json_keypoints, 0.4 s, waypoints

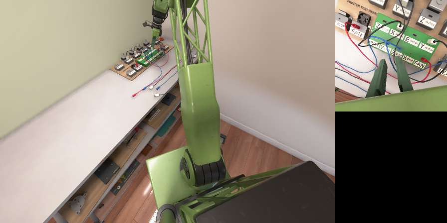R 951 -41 134, 7 28 -96, 96 -27 0, 21. Base. Head -20 55. Camera 7 171 632, 53 -19 -82, -34 -94 0
{"arm": {"points": [942.1, -74.6, 249.3, 931.4, -35.8, 134.4, 970.8, -46.9, 134.2]}, "base": [0.0, 0.0, 0.000], "head": [-0.343, 0.967]}

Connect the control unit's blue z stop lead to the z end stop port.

{"arm": {"points": [886.0, -20.2, 265.1, 872.9, -2.8, 145.3, 904.9, -28.4, 145.1]}, "head": [-0.341, 0.967]}
